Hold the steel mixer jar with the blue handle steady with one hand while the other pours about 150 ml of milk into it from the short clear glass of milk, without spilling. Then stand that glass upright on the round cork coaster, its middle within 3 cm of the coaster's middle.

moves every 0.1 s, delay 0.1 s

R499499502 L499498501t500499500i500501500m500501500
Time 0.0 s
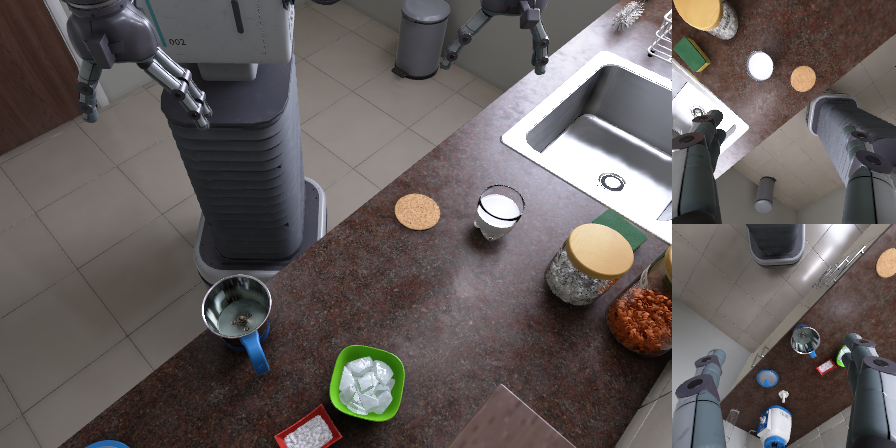C554 R441604368500600500600500499126t500425646i512574647m488574647e373563435 L566617414500600500400500501126t500575645i512426647m488426647e567576507

R498500502499499499500 L499501502499500500500t500495500i500505500m500505500
R497503503498498498500 L500504502498501500500
R495508504495496496500 L502510503496502500500t500495500i500505500m500505500
R494515505493493494500 L505518504494502500500t500496500i500504500m500504500
R493522505491491493500e466498504 L507525506492503500500t500492503i500506502m500506502
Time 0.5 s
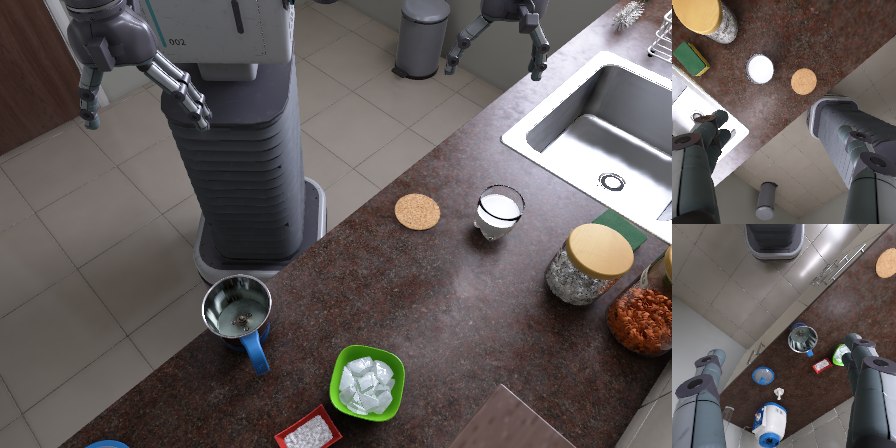C554 R440607369504600495600496504126t500425646i512574647m488574647e368562436 L567621415499600496400500503120t500569646i512432647m488432647e568578509

R492527504489489491500e462500505 L508529506490504500500t500500499i500501500m500501500
R492531503489488490500e461504504 L510532506489504501500t500496501i500504501m500504501
R492532501489487490500e463509501 L510533506489503501500t500487502i500511502m500511502
R493533498489487491500e467512500 L511531506488503500500t500498500i500501500m500501500
R493535496489487491500e469514499 L511531506488504500500t500505498i500495498m500495498
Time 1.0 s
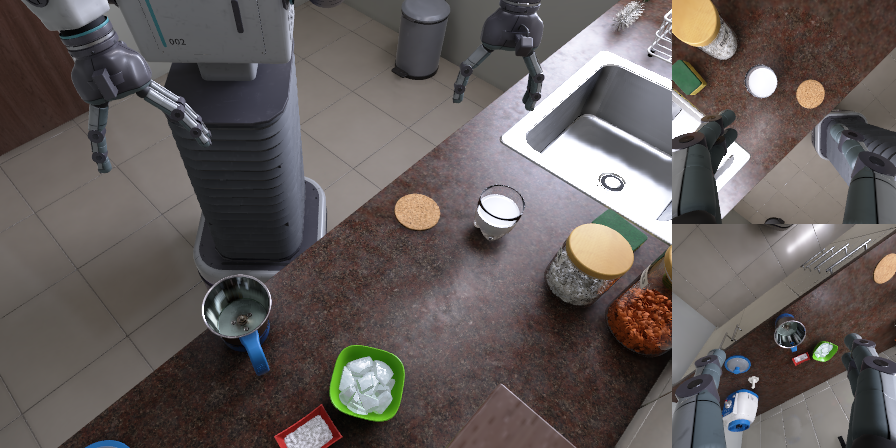C554 R437623369523595479595483527126t500425646i512574647m488574647e347563439 L573638417498597477400500509101t500559648i512441649m488441649e570589522

R493536495488487492500 L511531506488504501500
R494535493488487492500 L512530506488503501500
R495538492488486492500e479521493 L512530506488502501500
R495538490488486492500e481522493 L512529506488502501500
R495537489488487492500e485523491 L512528505488503501500
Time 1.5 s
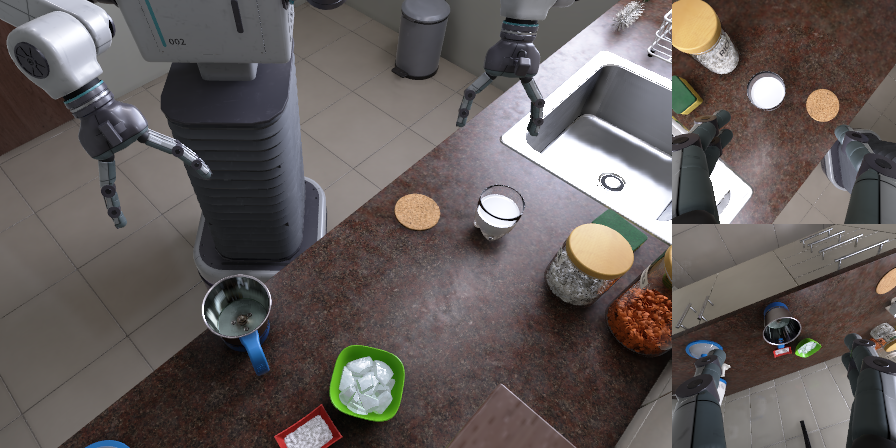C554 R435644364544584468581479554126t500425646i512574647m488574647e333572437 L579655419494590456401501515115t500566645i512434646m488434646e567598536

R496537488488487493500e488524490 L511527505488502501500
R498537487488487493500 L511526504488502501500
R498537487488487493500e487537486 L511525504489502502500
R499535487487487494500e484549485 L511524503489502502500
R499535486487488494500e486552487 L509524502488501502500e498517505
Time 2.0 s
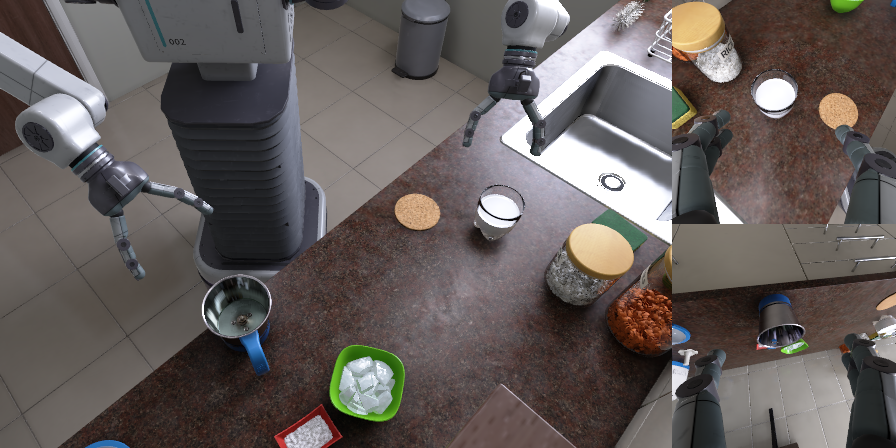C554 R435664357562570464562484577126t500425646i512574647m488574647e325587431 L586670420489578438402501519116t500567645i512434646m488434646e564610545

R500532487487488494500e493543489 L507523500488501503500e497534507
R501529488487488494500 L507522500489501503500
R502526491489490495500 L504520497491501503500
R503522493491493496500 L502518497494500502500
R503516495494496497500 L500513496496500501500
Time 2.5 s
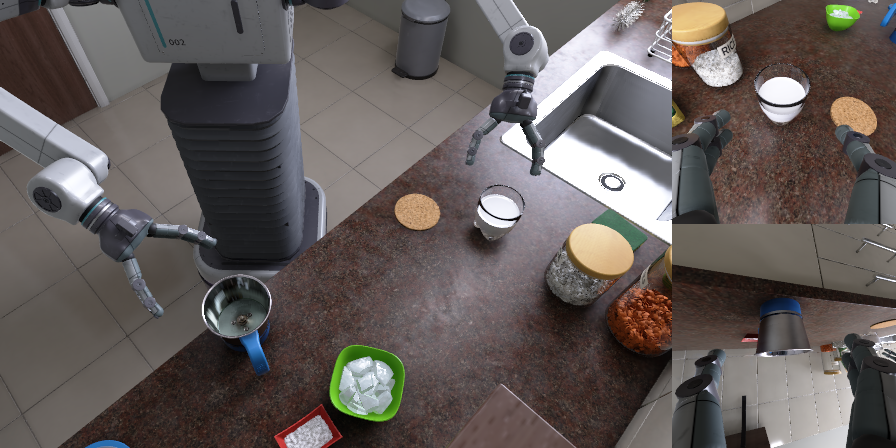C554 R436681350576555465543498590126t500425646i512574647m488574647e322608425 L590683419484563424402500521116t500567645i512434646m488434646e563627549

R502512497 L499507497
R502505498 L498503499
R501502500
hold
hold
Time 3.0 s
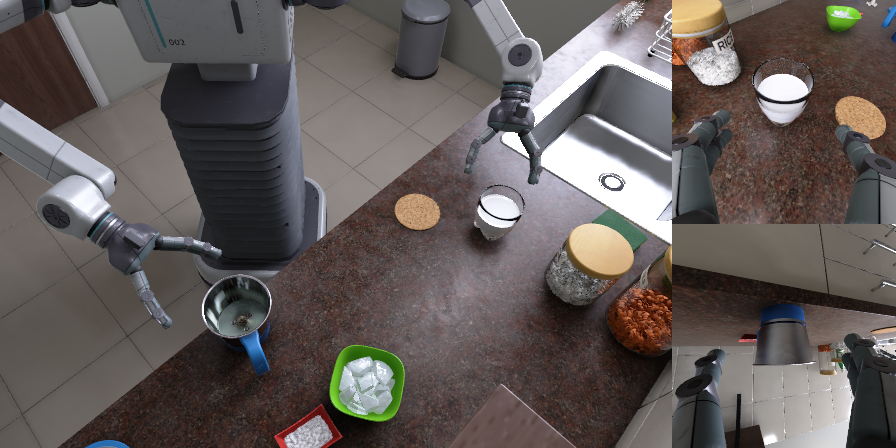C554 R438686349578552465541500591126t500425646i512574647m488574647e323616424 L590687417484561423402500520116t500567645i512434646m488434646e563632548

hold
hold
R499498501
R498497502 L498496502
hold
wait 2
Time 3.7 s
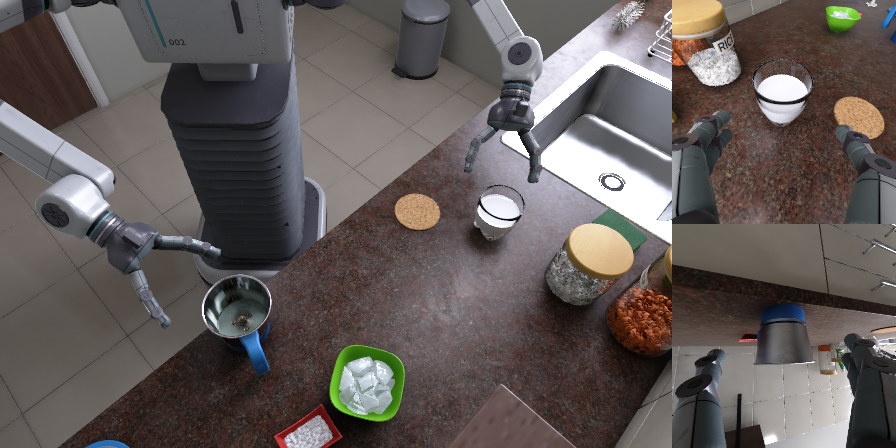C554 R437685349578552465541500591126t500425646i512574647m488574647e322615424 L589686418484561423402500520116t500567645i512434646m488434646e563631548

hold
R503500500 L499501498
R507503498 L498504494
R513507495 L497508487
R519510492 L495511481
R523510490500500500500 L495512478
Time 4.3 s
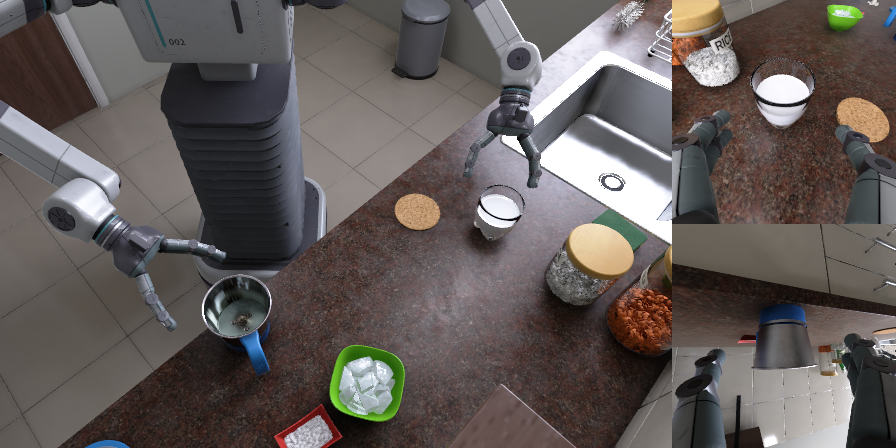C554 R441687348578553465541500591126t500425646i512574647m488574647e325618422 L589689414484561423402500520116t500567645i512434646m488434646e565632545

R523509490 L495511478500501499500
R523507491500500500500 L494508477
R523506491t500503500i500498500m500497500 L494507477500500500500t500496500i500504500m500504500
R520504492t500508500i500492500m500492500 L494504480t500490500i500509500m500509500
R516502493t500512500i500488500m500488500 L495502485t500488500i500513500m500513500
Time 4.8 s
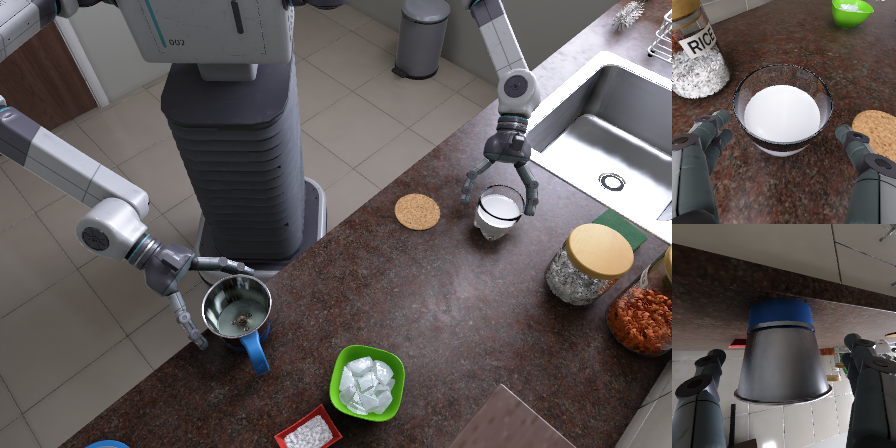C554 R454693342578553466541500591126t500426646i512573647m488573647e338623416 L587695401483562423402500521114t500566645i512435646m488435646e572633534

R510500496t500511500i500489500m500489500 L496500490t500491500i500513500m500513500
R505499499t500508499i500489499m500489499 L497499494t500494500i500513500m500513500
R501499500t500506500i500489500m500489500 Lt500496500i500513500m500513500
Rt500497500i500489500m500489500 Lt500495500i500513500m500513500
Rt500492500i500488500m500501500 Lt500493500i500499500m500499500
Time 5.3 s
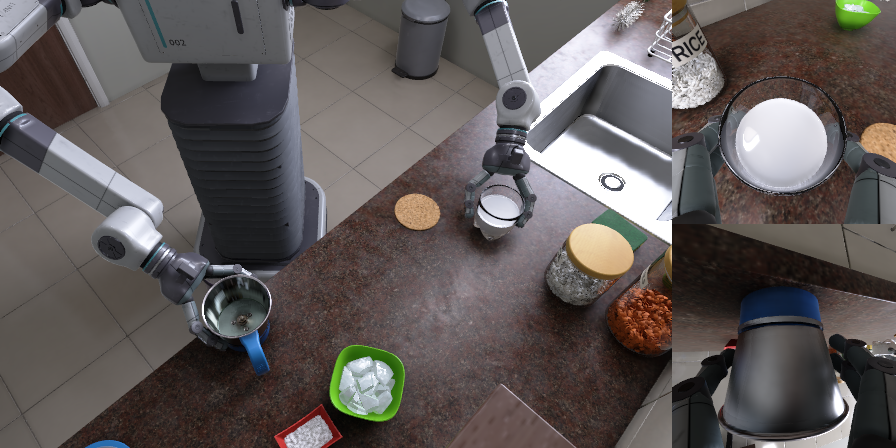C554 R460694339578553465541500591099t500440645i512555647m488556647e345623414 L585696396484562423402500521083t500553645i512453646m488452646e574633529

R499499502t500504501i500498500m500496500 Lt500498500i500501500m500501500
Rt500523502i500493501m500489501 Lt500490501i500509500m500509500
Rt500538500i500484500m500476500 Lt500479499i500522498m500522498
R500499502t500536499i500478499m500474499 Lt500468495i500528495m500529495
Rt500535497i500472497m500468497 Lm500527495
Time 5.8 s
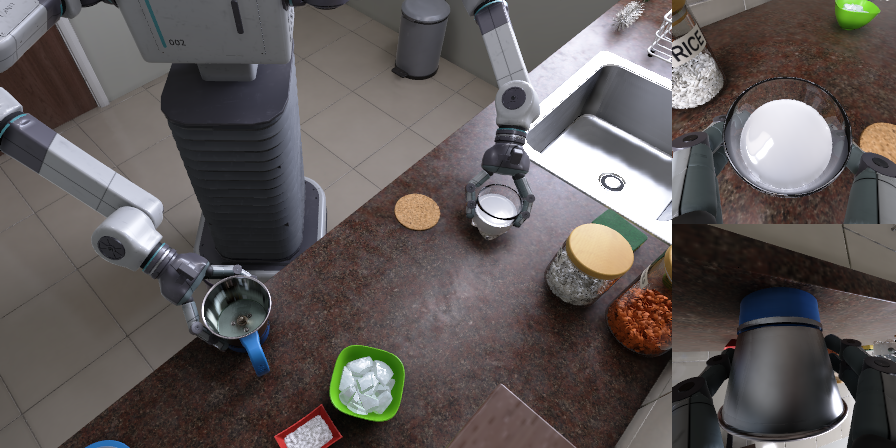C554 R459694339578553465541500591095t500441646i512552647m488555647e345623414 L585696396484562423402500521076t500550646i512457647m488456647e574633529

Lt500468495i500529494m500530494
Li500530494
hold
R500498502 L500497501
hold
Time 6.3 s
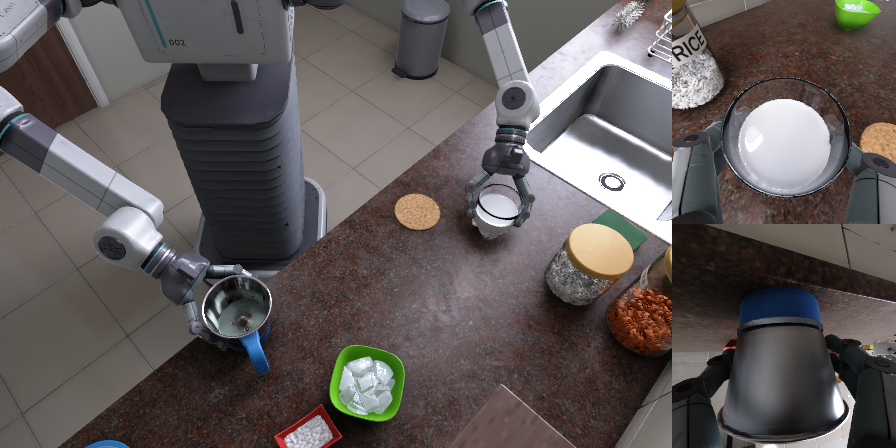C554 R460694339578553466541499591094t500441645i512551647m488554647e345623414 L585696396484562423402500521074t500548645i512457647m488456647e574633529

hold
hold
L499493501
L498489501
L496482500500501500500
